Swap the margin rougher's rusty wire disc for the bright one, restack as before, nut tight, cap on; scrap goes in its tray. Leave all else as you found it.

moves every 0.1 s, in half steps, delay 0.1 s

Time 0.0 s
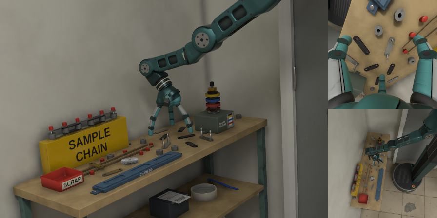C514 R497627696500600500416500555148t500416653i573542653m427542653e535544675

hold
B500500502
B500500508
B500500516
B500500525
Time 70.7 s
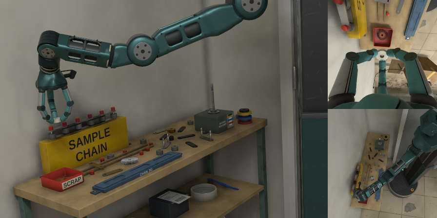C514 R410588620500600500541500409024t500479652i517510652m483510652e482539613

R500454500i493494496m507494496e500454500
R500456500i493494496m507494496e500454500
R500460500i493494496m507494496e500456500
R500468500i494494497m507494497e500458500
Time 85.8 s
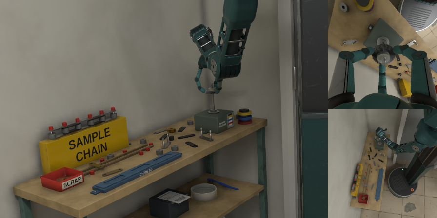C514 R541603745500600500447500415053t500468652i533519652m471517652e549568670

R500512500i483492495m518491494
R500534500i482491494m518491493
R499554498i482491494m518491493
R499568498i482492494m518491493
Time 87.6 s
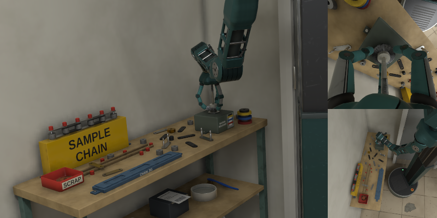C514 R541620745500600500447500415054t500467652i533519653m470517653e550570667

Rt500498500i501501500m499501500
Ri501501499m499501499
Rt500498500i502501500m498501500
Rt500493500i504502500m495503500
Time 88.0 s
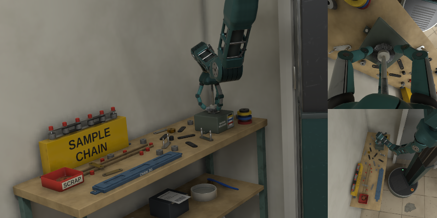C514 R541620745500600500447500415058t500465652i535520652m469518652e550570667

Ri502501500
Rt500495500
hold
R499492498
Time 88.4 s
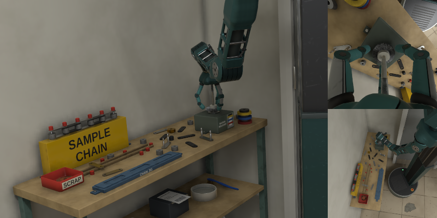C514 R541620745500600500447500415067t500458653i537521653m464521652e550570667

R499476498
R500450500
R500424500
R500412500
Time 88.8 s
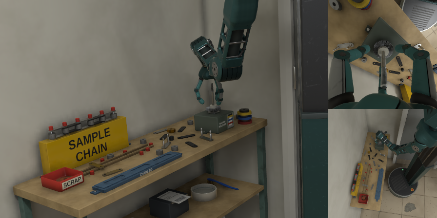C514 R541610745500600500447500415068t500458652i537521653m464521652e549569668

R500414500
R500426500t500498500i501501500m498501500
R500442500
R507466503
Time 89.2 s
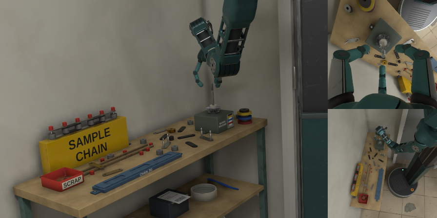C514 R541595745500600500447500415069t500457652i537522653m463521652e548567672

R516490506500504500500
R531516511500508500500
R547538518500512500500
R558554525498516501500
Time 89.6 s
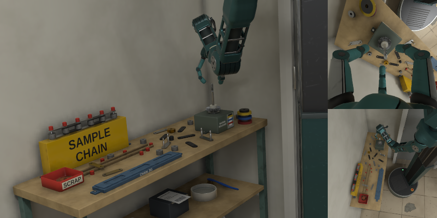C514 R547596747500600500442500418071t500456652i538522653m462522652e551566674

R565564527500518500500
R570570529502520499500
R569572527502520499500
R564568526500520500500
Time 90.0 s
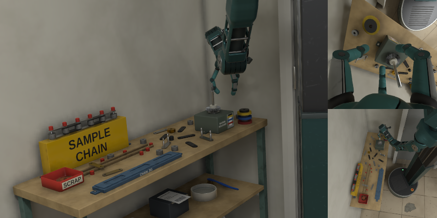C514 R562611753500600499431500428071t500456652i538522653m462522652e557565676

R557562523502518499500
R548552519502514499500
R535544513502510499500
R523532509502508499500
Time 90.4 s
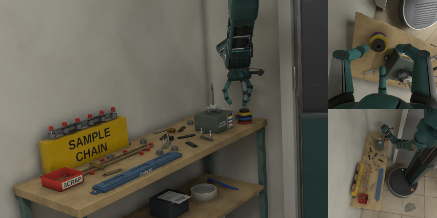C514 R573623757500600499423500436071t500456652i538522653m462522652e561562680

R512522504
R504512502501502502500
hold
R500500500
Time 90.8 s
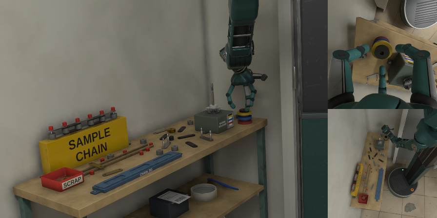C514 R574626758499600500422499437071t500456652i538522653m462522652e561561681

hold
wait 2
R500514500
R500528500
R500544500
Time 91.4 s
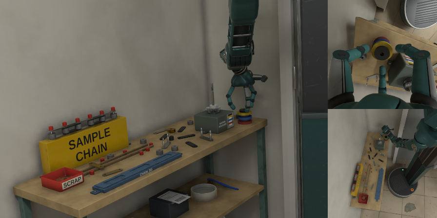C514 R574629758499600500422499437071t500456652i538522653m462522652e561560682

R500554500
R500552500
R501542502502500499500
R500528500
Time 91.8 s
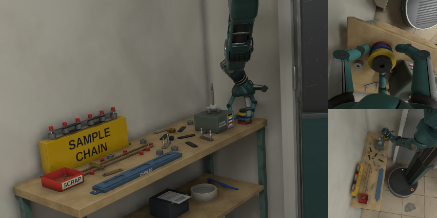C514 R574639758499600500422499437071t500456652i538522653m462522652e561557685

R499516498
R500506500
R499506498
hold
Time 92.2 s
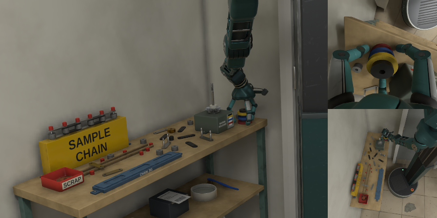C514 R575642758500600500422500437071t500456652i538522652m462522652e561554689

Rt500503500i498499500m502499500
Rt500505500i496498500m504498500
Rt500505500
Rt500505500m504498500
Rt500505500i496498500m504498500
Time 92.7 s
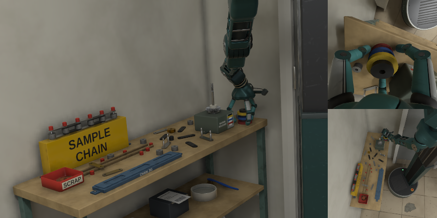C514 R574642758500600500422500437066t500461653i538522652m464521652e561554689

Rt500502500m504498500
Rt500500499i496498500m504498500
Rt500499500i496498500m504498500
Rm504498500
Rm504498500
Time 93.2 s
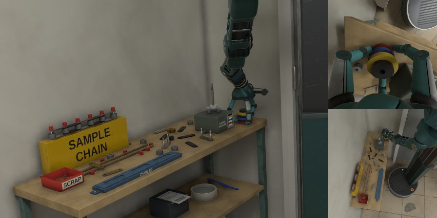C514 R574642758500600500422500437061t500462652i536521652m468518652e561554688

Ri496498500m504498500
Rm504498500
Ri496498501m499500500
hold
Ri496498500
Ri496498500
Ri496497500
hold
Ri496498500
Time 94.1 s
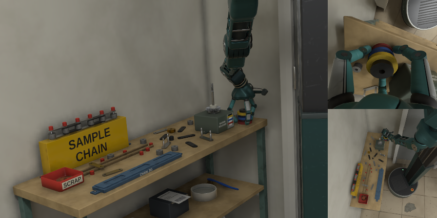C514 R574642758500600500422500437057t500461653i531518652m469518652e561554689

Ri496498500
Ri496498500
Ri496498500
hold
Ri496498500
Rt500501500i499500500
Rt500507498i493496498m507496498
Rt500512497i487492496m514492496
Rt500514496i483490494m517490494
Ri483490494
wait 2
R500496500
R500486500500498500500
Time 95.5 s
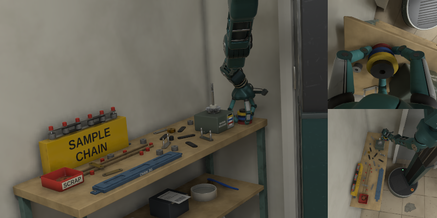C514 R574642758500600500422500437052t500464652i528516652m471517652e561554688

R500472500
R499462498500498500500
R499454498500496500500
R498450497500494500500
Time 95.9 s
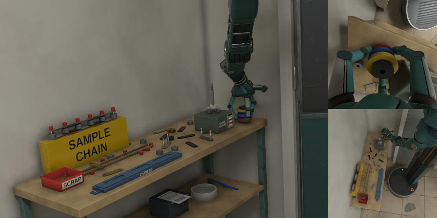C514 R574637758500600500423500436052t500464652i528516652m471517652e561558684

R495446496500494500500
R491442496500492500500
R485438495500492500500
R479434490500490500500
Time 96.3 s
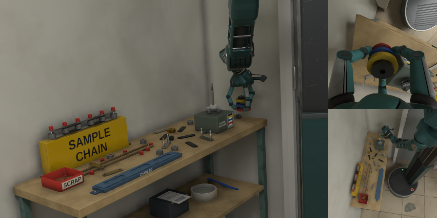C514 R573625757500600500426500433052t500464652i528516652m471517652e561562680

R473428487500490500500
R466426484500488500500
R454424480498486501500
R443422474498486501500
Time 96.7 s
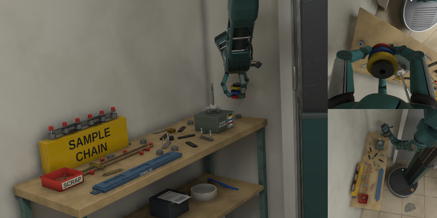C514 R566609754500600501433500426052t500464652i528516652m471517652e558565676

R435426473500486500500
R434436471500488500500
R438446473499488498500
R443454474497490499500m516492494
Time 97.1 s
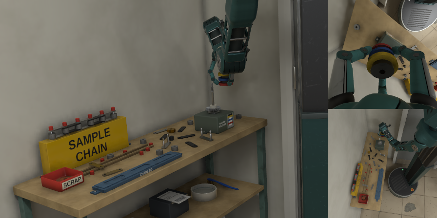C514 R554595749500600501439500420052t500464652i528516652m471517652e553565675

R453468478498492501500m516492494
R460482483500494500500m516492494
R473502487500494500500m516492494
R483514492m516493494
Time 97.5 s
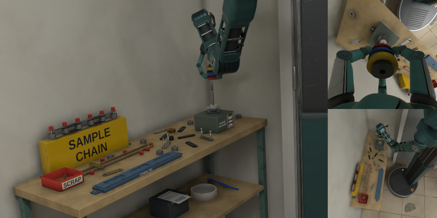C514 R543588744501600500445501417052t500464652i528516652m471517652e548565675

R492516495i483490493m516493494
R497512499m516493494
R500506500m516493494
Rm516493494
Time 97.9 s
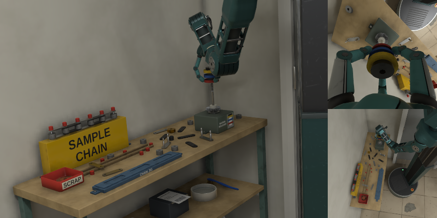C514 R541592743500600500446500416052t500464652i528516652m471517652e548566673

R502498499500498500500m516493494
Rm516493494
R500498500m516493494
Rm516493494
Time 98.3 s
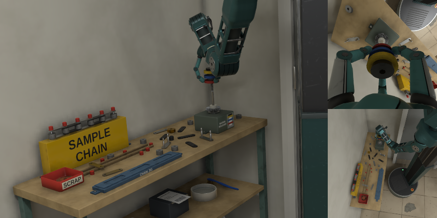C514 R541592743500600500447500415052t500464652i528516652m471517652e548566673

Rm516493494
Rm516493494
Rm516493494
R500498500498500501500m516493494
R501500502497500499500m516493494
R501504502497500499500m516493494
R501508502m516493494
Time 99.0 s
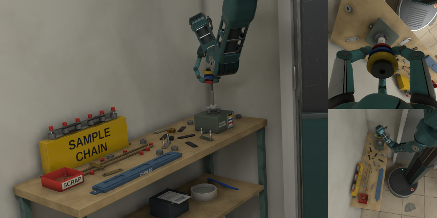C514 R541592744501600499447499415052t500464652i528516652m471517652e548565674

R502508499m516494494
R501506497m516494494
R500502500m516494494
R500500500m516494494
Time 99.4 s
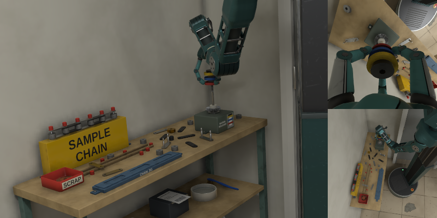C514 R541594744500600498447499415052t500464652i528516652m471517652e548566673

Rm516494495
Rm516494495
Rm516494495
Rm516494494
Rm517494494
R500506500m517494494
R500516500m516494495
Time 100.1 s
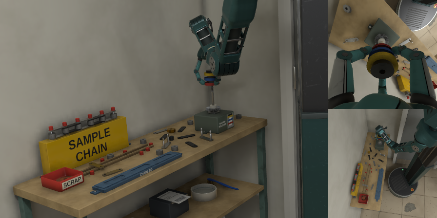C514 R541594744500600498447499415052t500464652i528516652m471517652e548566673

R499522498m517494495
R499522498m517494495
R501520497m517494494
R502518499m517494494
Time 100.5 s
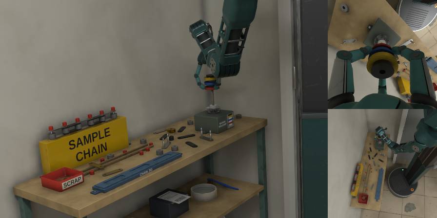C514 R541599744500600498447499415052t500464652i528516652m471517652e548567671

R500514500m517494494
R500510500m517494494
R500504500m517494495
Rm517494495
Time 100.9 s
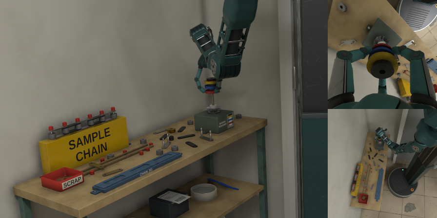C514 R541603744500600498447499415052t500464652i528516652m471517652e549568670

Ri483489493m517494495
Rm517494495
Rm517494494
Rm517494494
R500502500i483489493m517494494
R500516500i483489493m517495494
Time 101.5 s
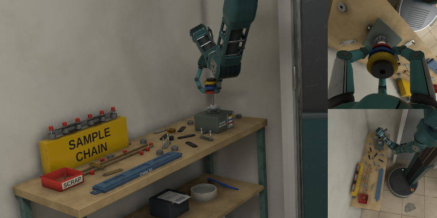C514 R541603744500600498447499415052t500464652i528516652m471517652e549568670

R499534498i483489493m517495495
R500548500i483489493m517495495
R502552499i483489493m517495495
R502540499m517495494
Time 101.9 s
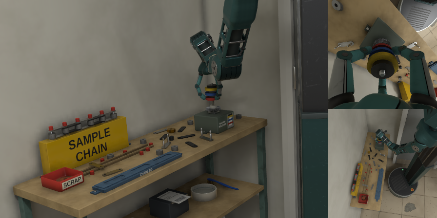C514 R541613744500600498447499415052t500464652i528516652m471517652e549569668

R500524500i482489493m517495494
R499510498i482489493m517495494
Ri483489493m517495495
Ri483489493m517495495
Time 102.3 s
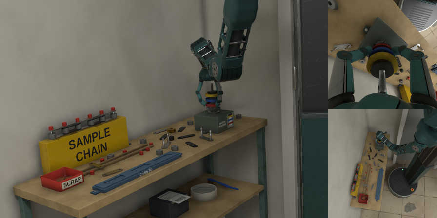C514 R541616744500600498447499415052t500464652i528516652m471517652e550570667

Ri483489493m517495495
Ri482489492m517495494
Ri482489493m517495495
Ri483489493m517495495
Ri483489493m517495494
R500500500t500509498i487492495m513496496
Rt500503499i495497499m504499499
Rt500499500i501500500m499500500
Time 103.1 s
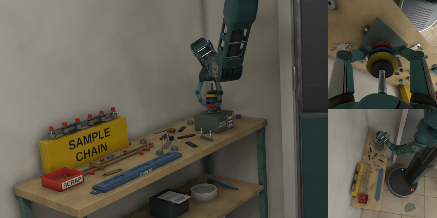C514 R541616744500600498447499415052t500464652i528516652m471517652e549570667

Rt500499500
Rt500498500i501501500m499501500
Rt500498500i502501500m498501500
Rt500495500i506503500m494503500
Rt500496500
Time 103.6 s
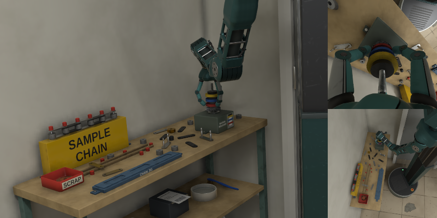C514 R541616744500600498447499415061t500459652i532519652m467519652e549570667

Rt500498500
Ri502501500
R500498500
R502484499
R502464499503500501500
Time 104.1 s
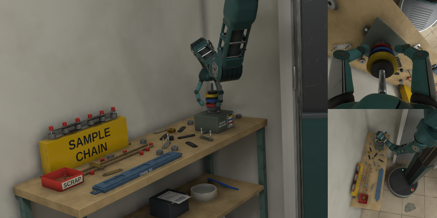C514 R541616744500600498447499415068t500457652i536521652m463521652e549570667

R500436500
R500416500
R500408500
R498412501500500500500t500502500i498499500m502499500
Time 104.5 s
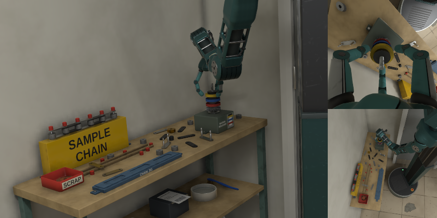C514 R541603744500600500447500415068t500457652i536521652m463521652e549568669

R491428501500496500500t500508500i493496500m507496500
R482450497500494500500t500506500i497498500m504498500
R463484498500492500500t500504499i494497499m506497499
R444516498500490500500t500501500i498499500m502499500
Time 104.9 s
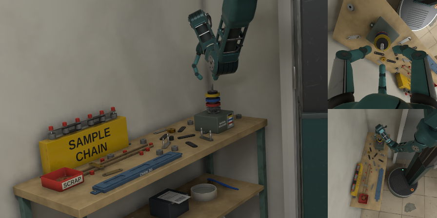C514 R539588744500600500449500414057t500463652i532518652m468519652e547565674

R430548497500486500500t500504500i496498500m504498500
R422570497500484500500i497498501m503498501
R420582497500484500500t500504500i497498500m503498500
R424586496500482500500t500504499i494497498m506497498
